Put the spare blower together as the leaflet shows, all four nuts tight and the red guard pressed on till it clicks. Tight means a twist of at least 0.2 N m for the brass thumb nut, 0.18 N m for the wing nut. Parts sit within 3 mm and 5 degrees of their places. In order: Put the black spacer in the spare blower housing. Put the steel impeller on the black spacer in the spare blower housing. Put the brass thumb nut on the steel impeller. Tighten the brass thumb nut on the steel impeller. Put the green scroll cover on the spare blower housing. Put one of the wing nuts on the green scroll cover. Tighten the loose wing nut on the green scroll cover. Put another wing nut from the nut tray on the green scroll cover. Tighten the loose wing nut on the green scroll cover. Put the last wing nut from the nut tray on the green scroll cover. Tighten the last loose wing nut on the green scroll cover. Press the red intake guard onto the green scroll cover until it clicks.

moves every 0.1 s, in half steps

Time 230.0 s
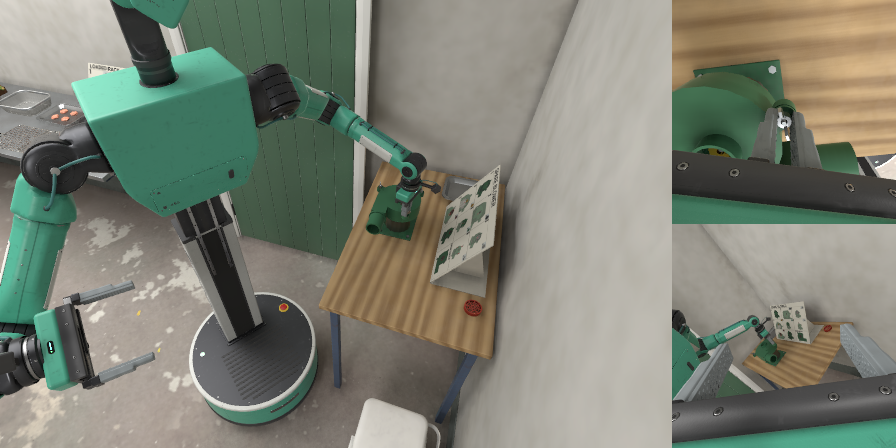C546 R423636326586511550542540418110e323691345 L561753504500600500441500419024e487673555

L497498501500500500540
L499498502500500500529
hold
hold
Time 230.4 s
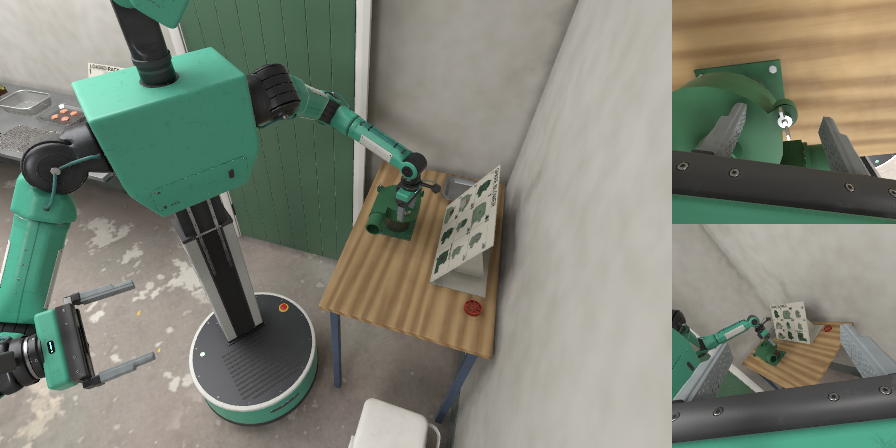C546 R423636326586511550542540418110e323691345 L561753504499600500441500419075e487673555

hold
L497486501
L496466498499502497500
L495452487500510496500
L491450469503520490500
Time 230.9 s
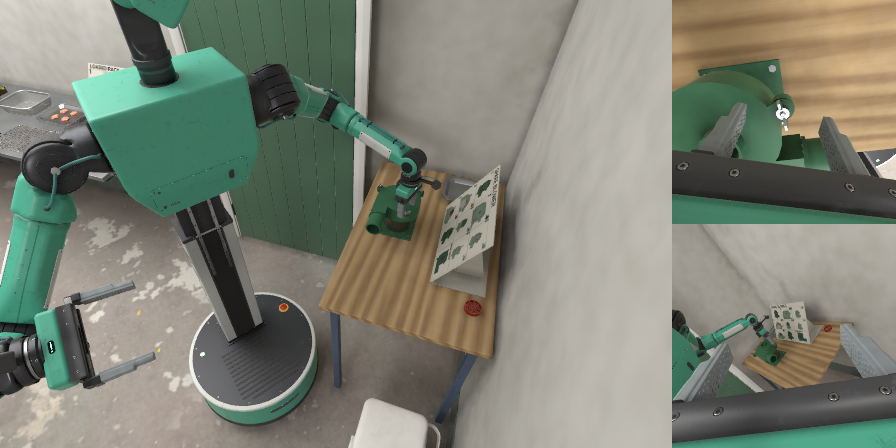C546 R423636327586511550542540418110e323691345 L561748503501600500438501421075e487671556

L489448444505532480500
L490444420507542472500
L494448411508548464500
L501456411510548461500
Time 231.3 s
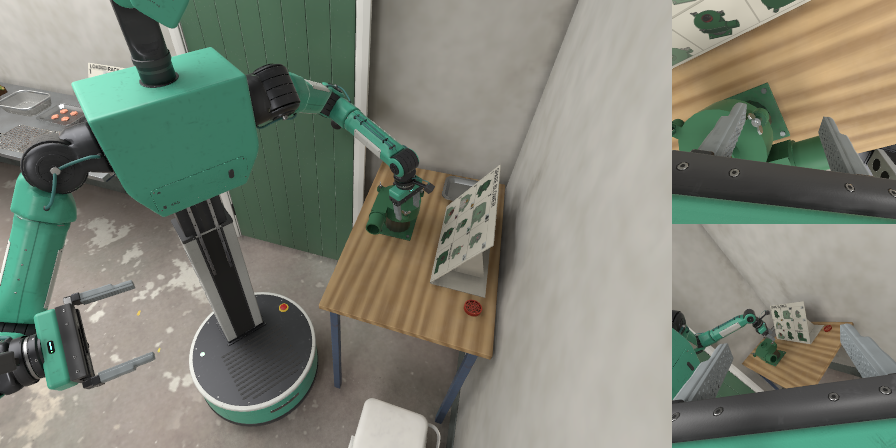C546 R423636326586511550542540418110e323691345 L559737487521598502420518443075e490667558

L509466418514544458500
L514474420518542458500
L519480420520540459500
L522484422522538459500
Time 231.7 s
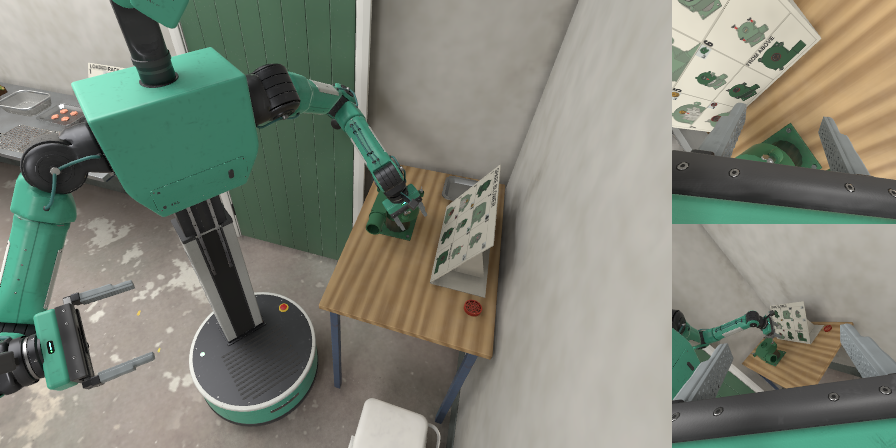C546 R423636326586511550542540418110e323691345 L562731470550587503417549474075e500667553

L529490421528540460500
L535496419534540461500
L545508417541540466500
L553520413550544471500
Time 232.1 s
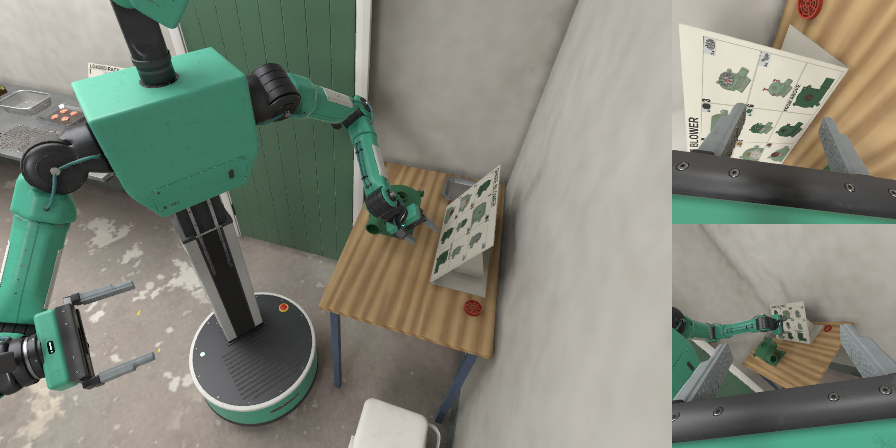C546 R423636326586511550542540418110e323691345 L570731453573568505432572512075e515672539

L565534411555546482500
L571548419560544496500
L576560430562542505500
L576570439562542514500
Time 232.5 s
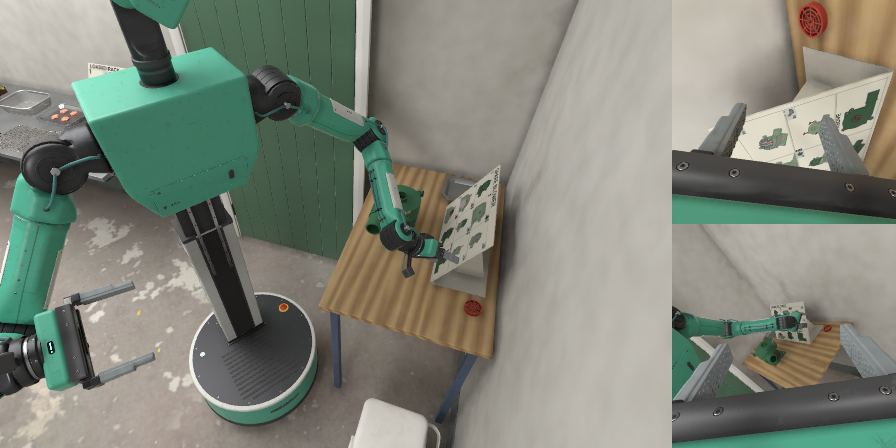C546 R423636326586511550542540418110e323691345 L586741436579560509448559562075e525680518

L578578449559542520500
L579584461557540521500
L577586470551536514500
L571586477546534507500
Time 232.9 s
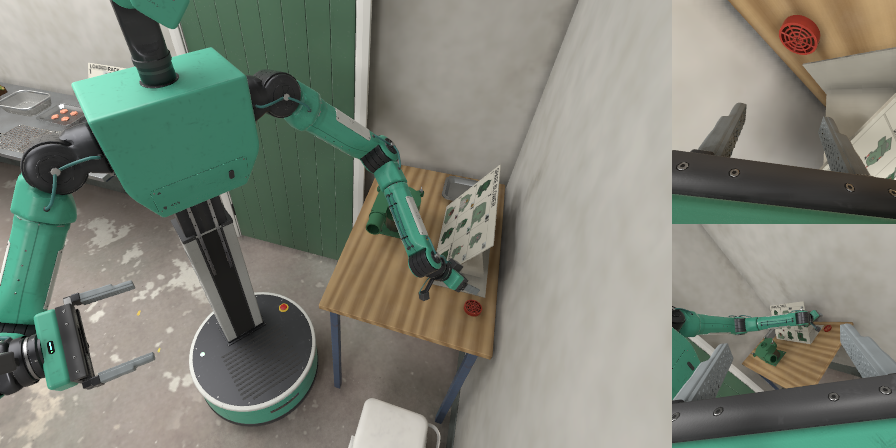C546 R423636326586511550542540418110e323691345 L604758427575565514465520592075e531684497

L558576486537528502500
L540556495524520501500
L518534500512510499500
L503516504504504500500
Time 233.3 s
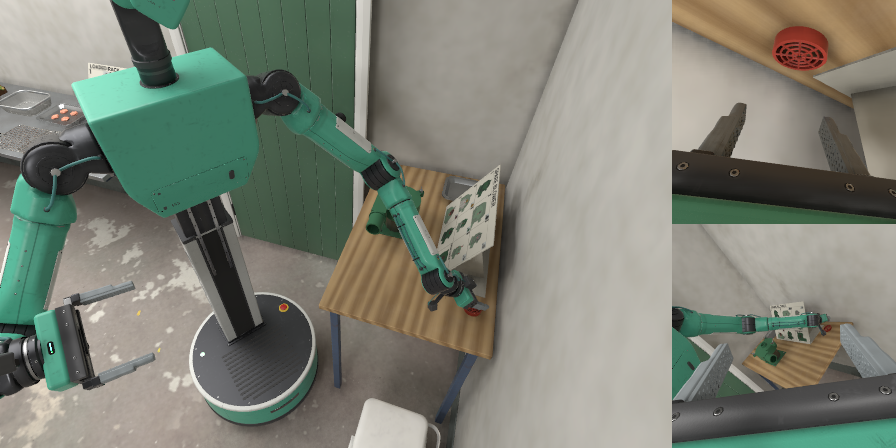C546 R423636326586511550542540418110e323691345 L614770425577562516479500598075e531687483

hold
hold
hold
hold
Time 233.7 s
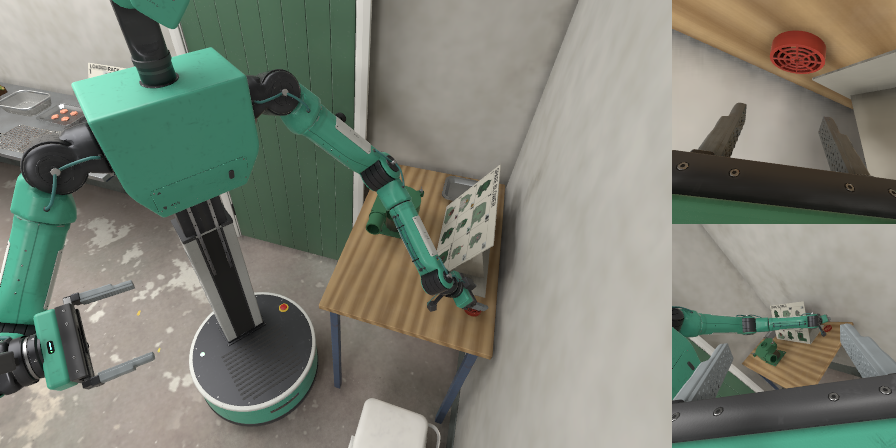C546 R423636326586511550542540418110e323691345 L614771425577562516480500598075e530687483

L498520504
L497540505
L497552505
L497550505499498502500
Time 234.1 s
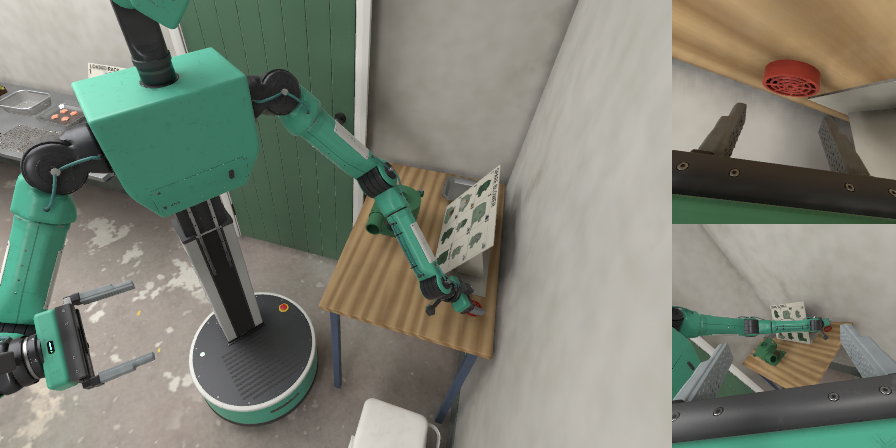C546 R423636326586511550542540418110e323691345 L614780426577562516480500598075e528690479

L498542504
L496530503
L497522501
L497518501
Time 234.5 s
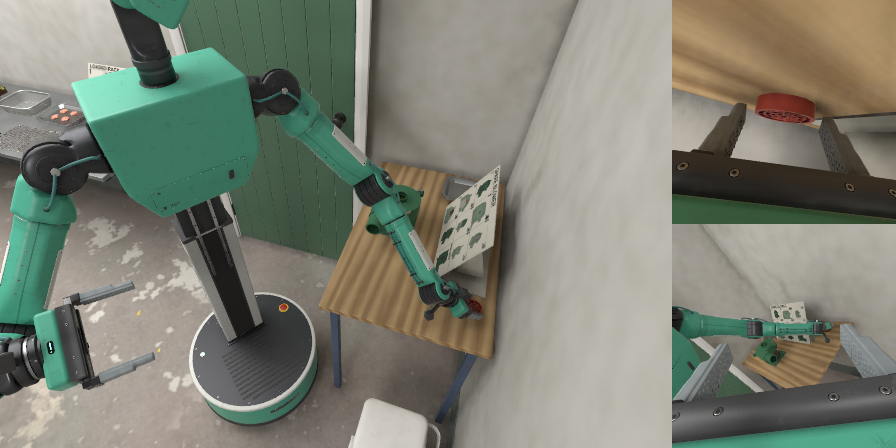C546 R423636326586511550542540418110e323691345 L614787426576563517479500598075e525693472

L497510501
hold
hold
hold
L497498501498500499460
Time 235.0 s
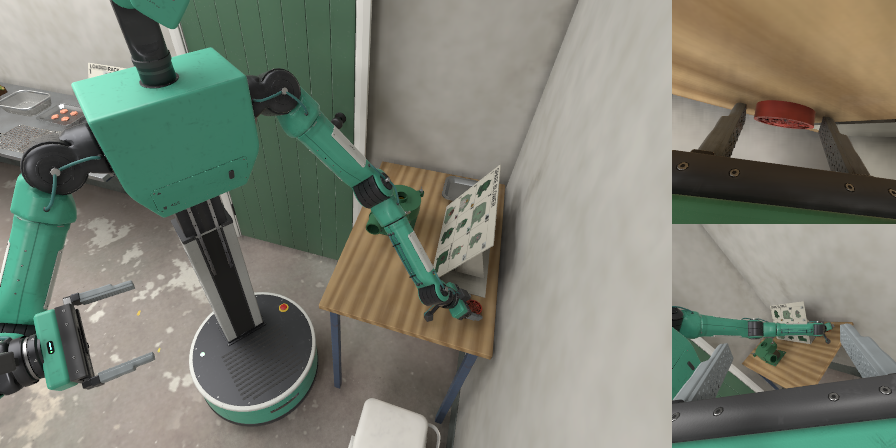C546 R423636326586511550542540418110e323691345 L614788426576563517479500598075e525693470

L499498502498500499460
L500498500500500500460
L500498500500500500490
L498498499500500500490
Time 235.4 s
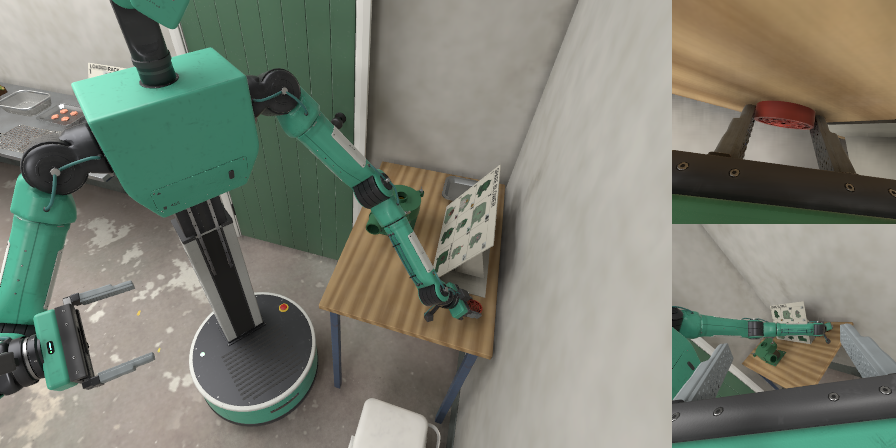C546 R423636326586511550542540418110e323691345 L614788426576563517479500598056e525693470

L497498501500500500490
L495490502
L489478504
L471466508500498500500
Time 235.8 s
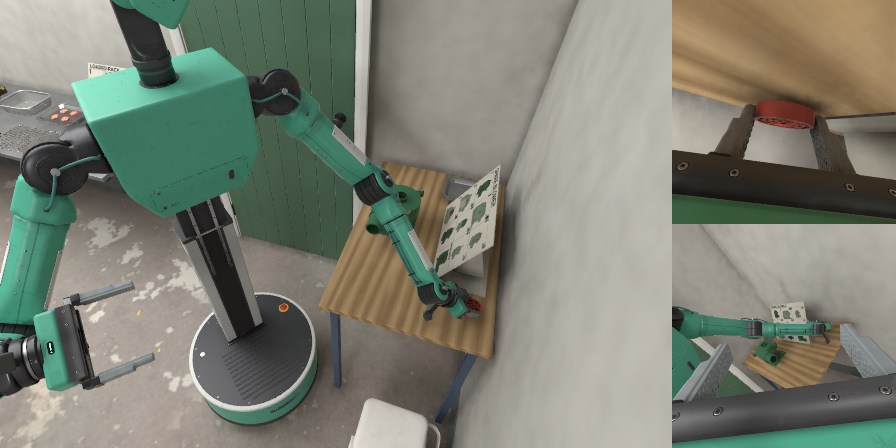C546 R423636326586511550542540418110e323691345 L612785426576563517479500598056e525693473

L446454511
L418448518500496500500
L400442527500496500500
L394440535500494500500
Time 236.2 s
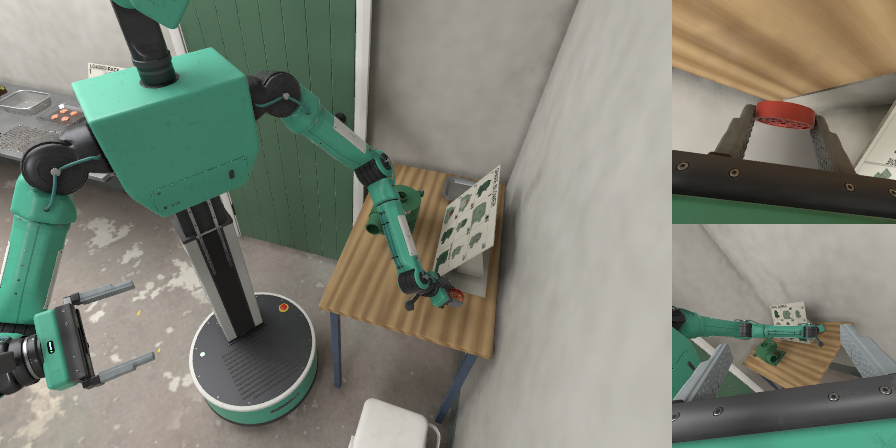C546 R423636327586511550542540418110e323691345 L594774430576563518477500597056e526690491

L392440543500494500500
L393440551500494500500
L399440558502494501500
L402440566502492501500
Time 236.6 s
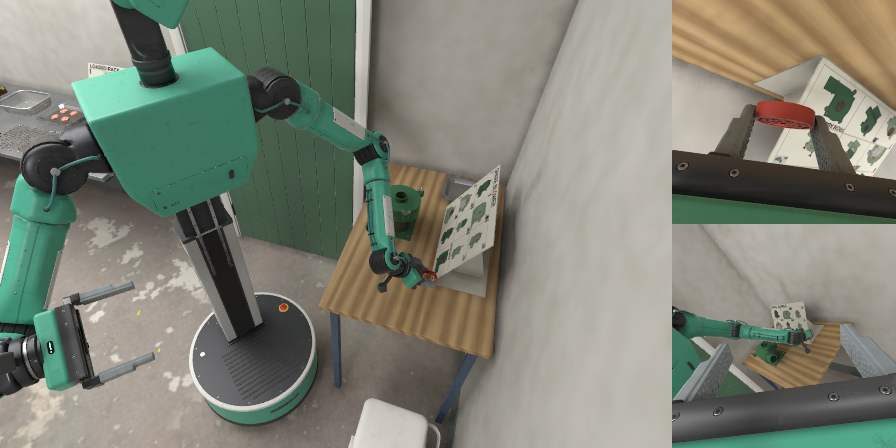C546 R423636326586511550542540418110e323691345 L572761440574563521473500596056e525685509

L409440574500492500500
L418442582500492500500
L426444593
L436446605503494499500
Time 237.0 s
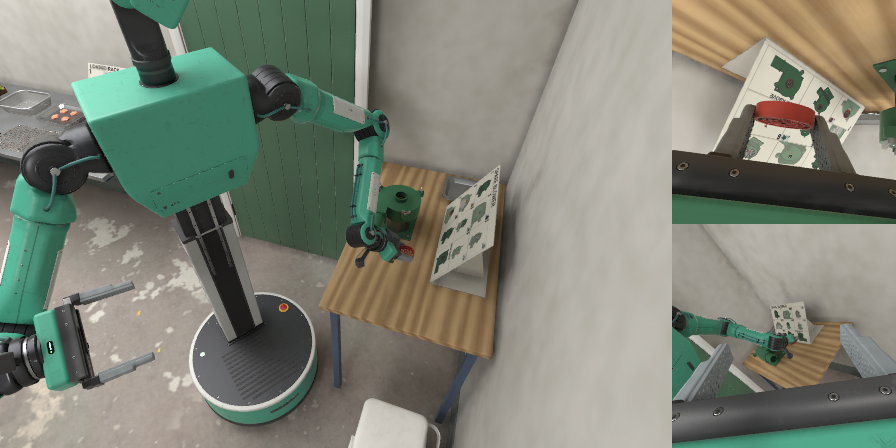C546 R423636326586511550542540418110e323691345 L555749458574564523470500595056e526674525

L448448612503492499500
L462452619501492498500
L476460624500492500500
L492468627500492500500
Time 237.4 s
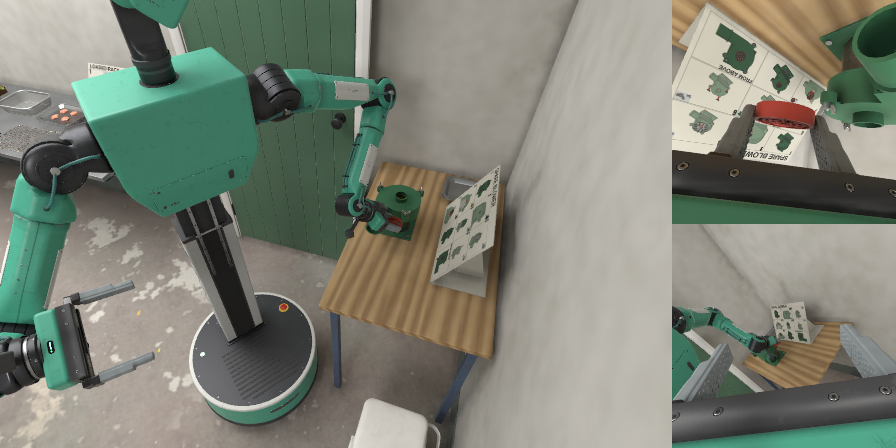C546 R423636327586511550542540418110e323691345 L547739483573563527465501594056e530652537

L503474631503492499500
L517484630503494499500
L529494629500494500500
L538506623500494500500
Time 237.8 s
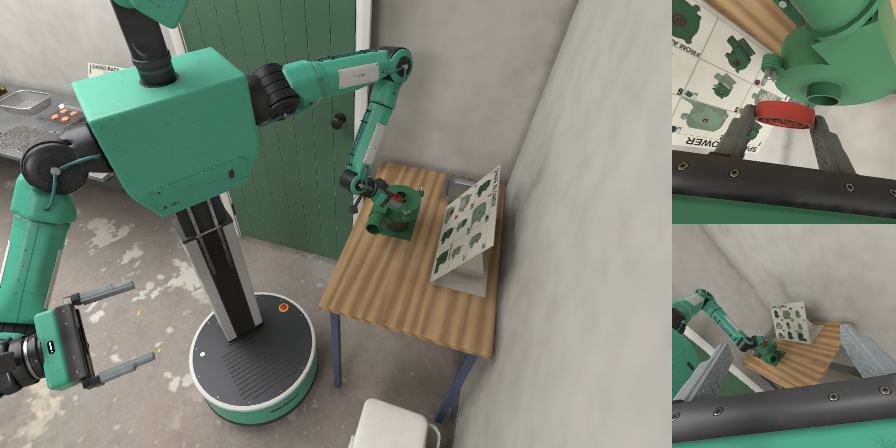C546 R423636326586511550542540418110e323691345 L552737509572563530462500592056e540627534

L544520612502494501500
L540528588
L528528556500496500500
L515522529
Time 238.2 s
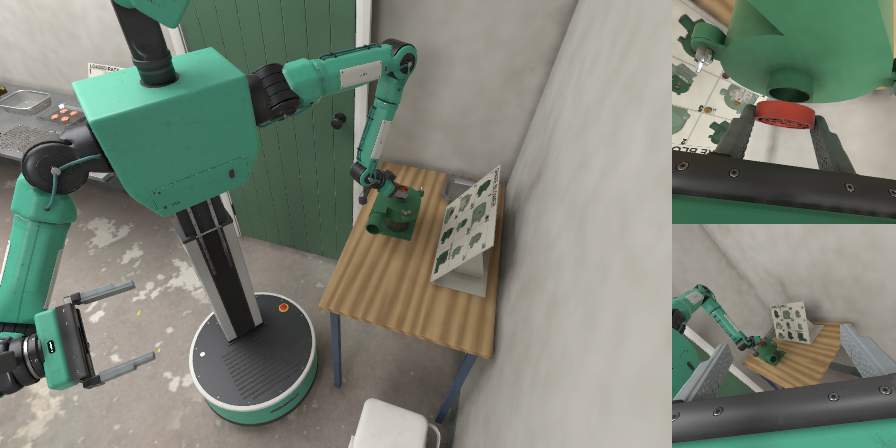C546 R423636327586511550542540418110e323691345 L560743525571563532459500591056e542621532

L506510512
hold
hold
hold
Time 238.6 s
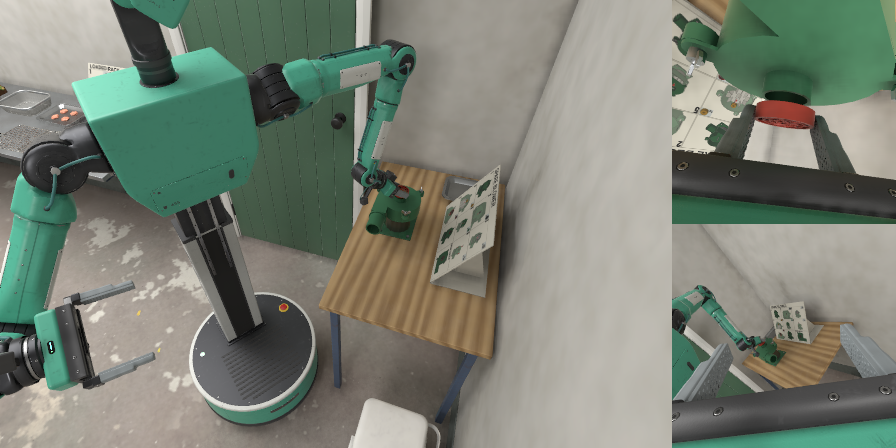C546 R423636326586511550542540418110e323691345 L560744526571563532459500591056e541622532

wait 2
L497502501
L500506500
L500510500498500499500
L500510500
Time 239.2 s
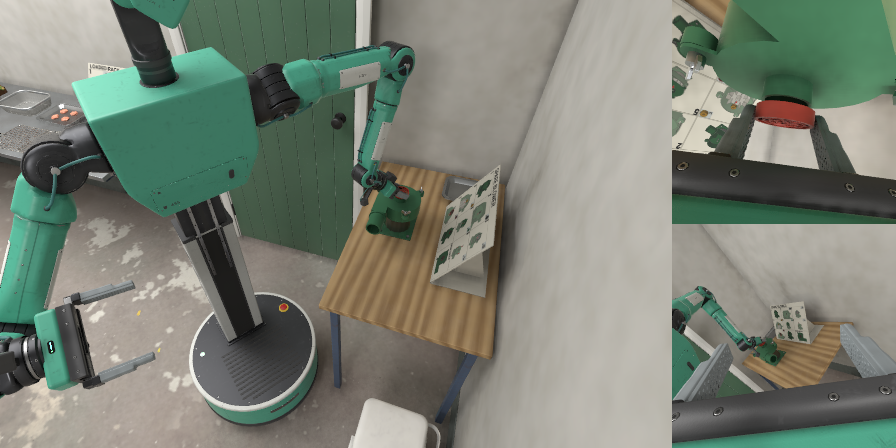C546 R423636326586511550542540418110e323691345 L561745526571563532459500591056e541624533

L498508499
L498508499
L497508501
L497508501
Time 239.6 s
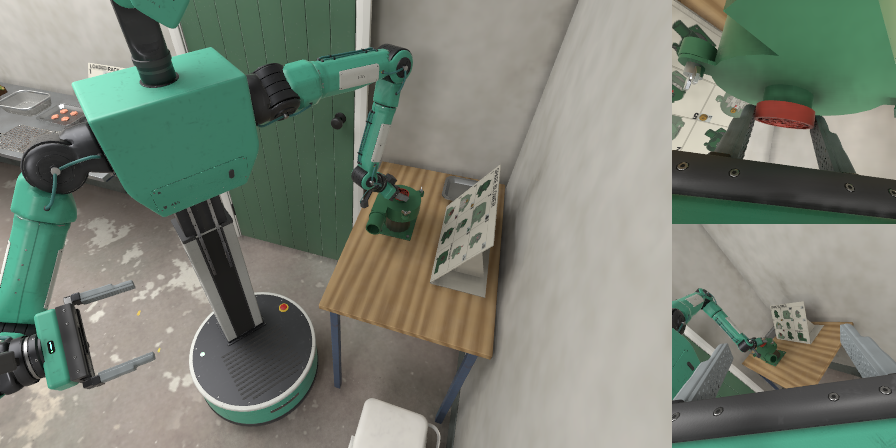C546 R423636326586511550542540418110e323691345 L561747526571563532459501591056e539626535

L497508501
L497508501
L497508501
L497508501
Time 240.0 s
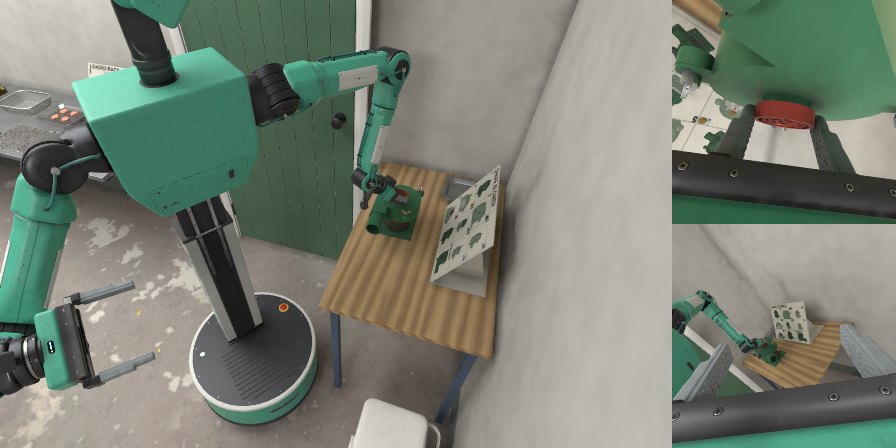C546 R423636326586511550542540418110e323691345 L561749526571563532459500591056e538628536

L497508501
hold
hold
L497502501
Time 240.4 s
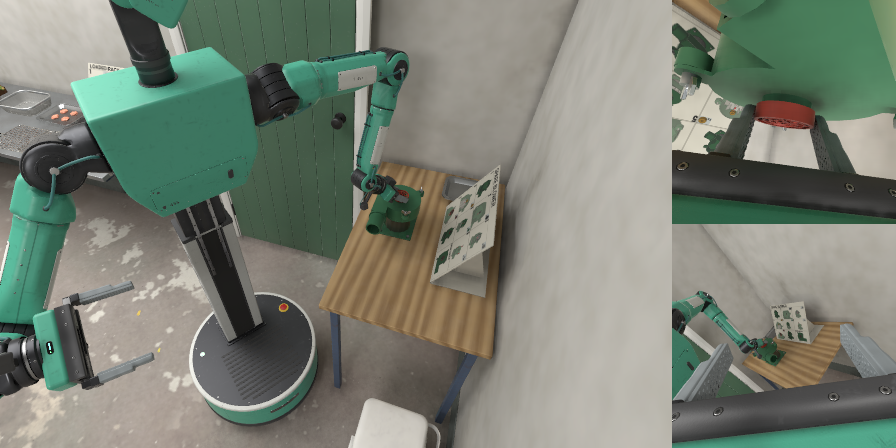C546 R422636326586511550542540418110e323691345 L561749526571562532459500591056e538629536

L497498501
hold
hold
hold
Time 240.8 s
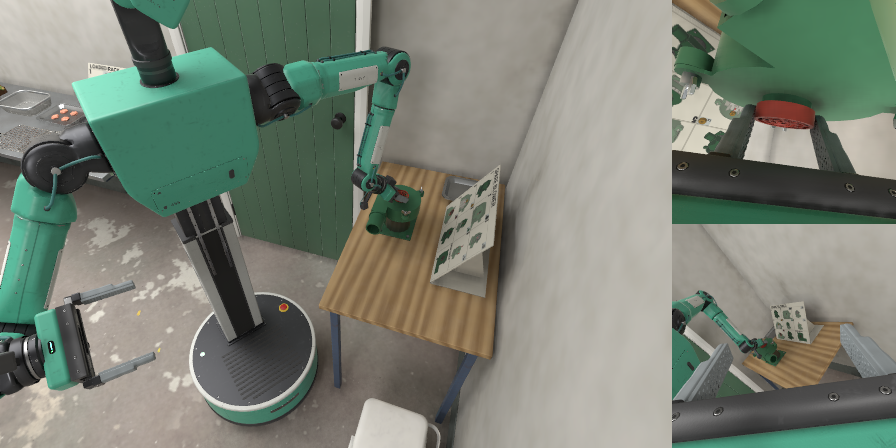C546 R423636326586511550542540418110e323691345 L561749526571563532459500591056e538628536

hold
L497496501
hold
hold
hold
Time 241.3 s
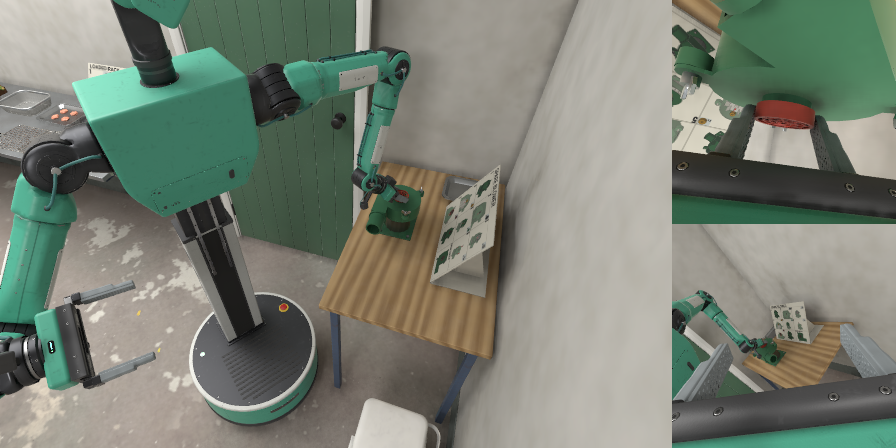C546 R423636327586511550542540418110e323691345 L561749526571563532459501591056e539628536

L496496500501500498518
hold
hold
hold
L500498500
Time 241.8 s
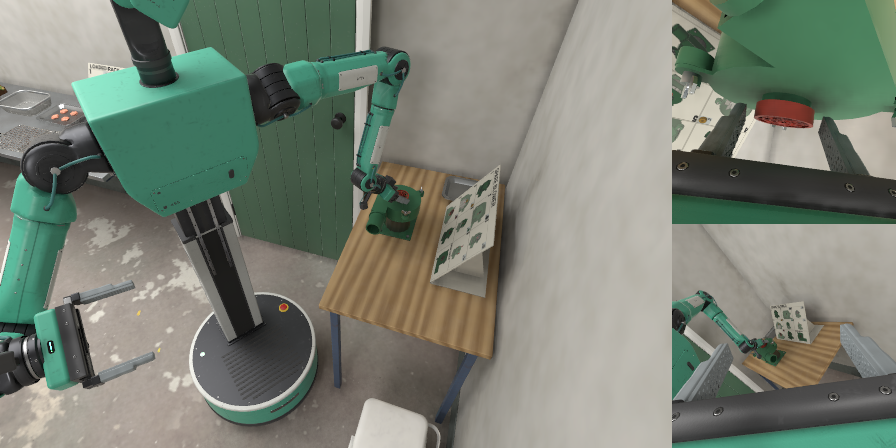C546 R423636327586511550542540418110e323691345 L560749526571562532459500591074e538628536

hold
L497484501
L496462500499500502500
L492440494
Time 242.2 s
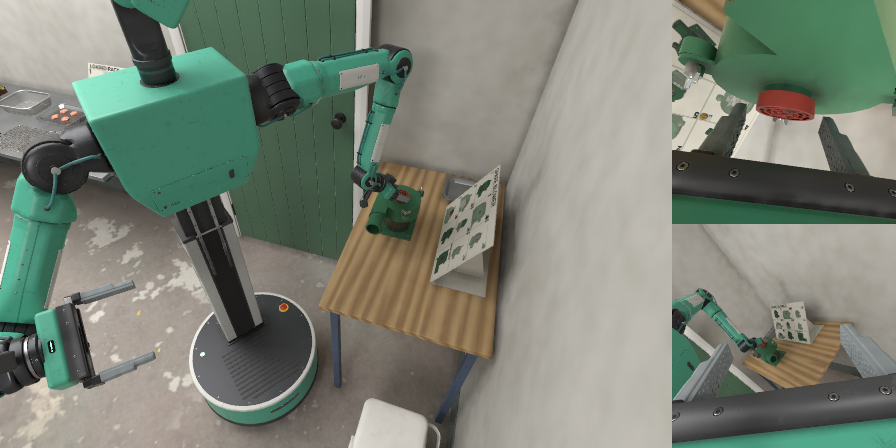C546 R423636327586511550542540418110e323691345 L560745526571563532459500591074e540624534

L486424482
L478418472
L471420464
L469434463
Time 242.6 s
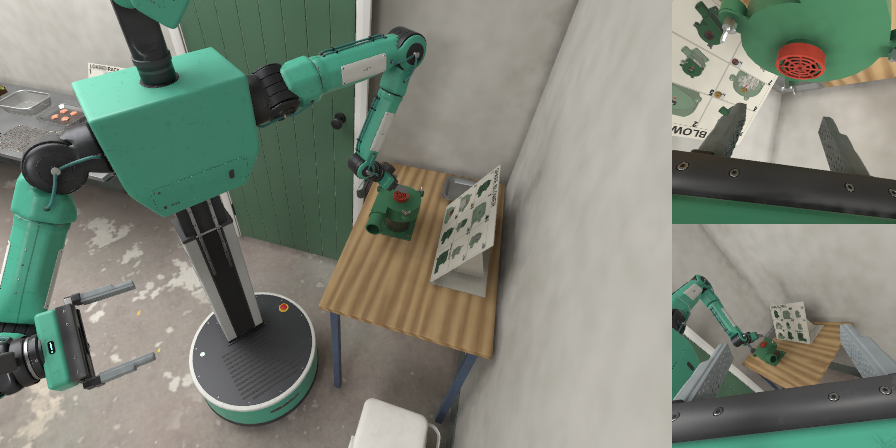C546 R423636326586511550542540418110e323691345 L556729520571563531459500591074e546610524

L474452467
L482472478
L491488491
L496498498
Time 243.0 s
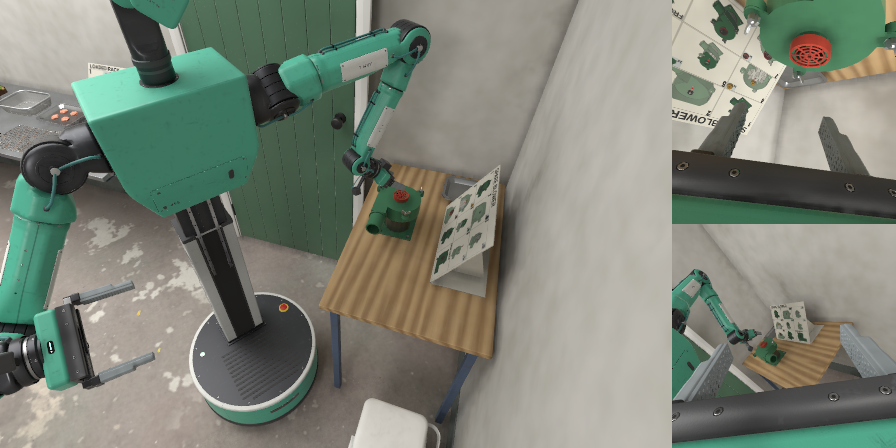C546 R423636326586511550542540418110e323691345 L552723515571563532459500591074e547605521

hold
hold
hold
hold
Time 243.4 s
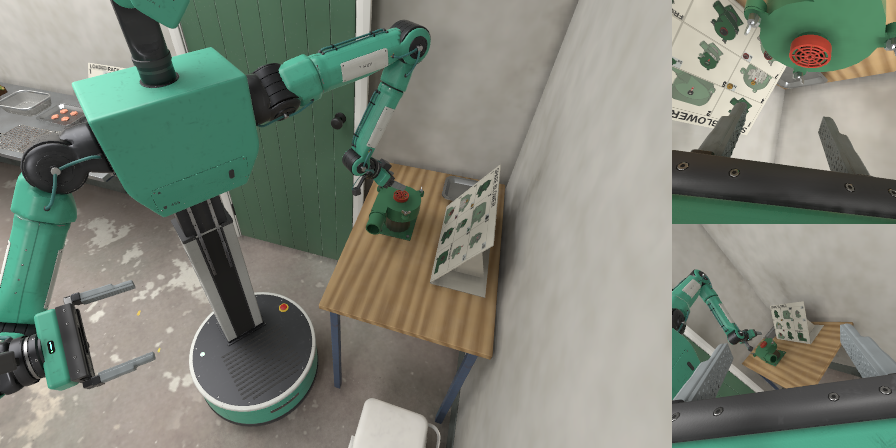C546 R423636326586511550542540418110e323691345 L553723514571563532459500591074e547606521

hold
hold
hold
hold
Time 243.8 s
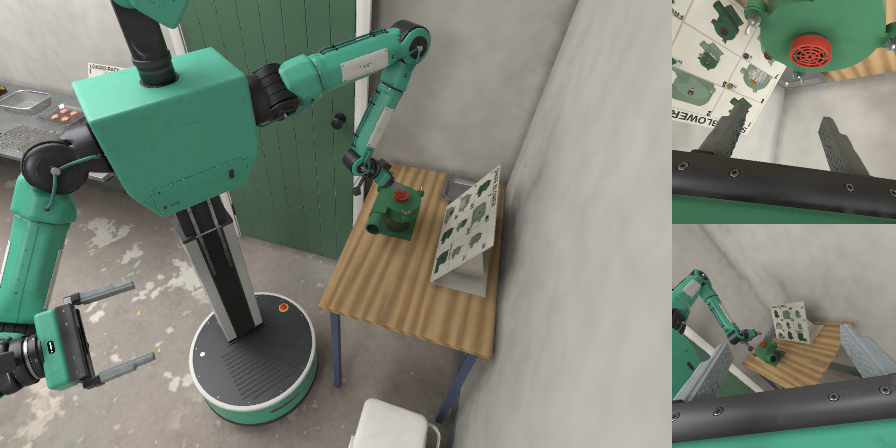C546 R423636326586511550542540418110e323691345 L553723514571563532459500591074e547606521

done
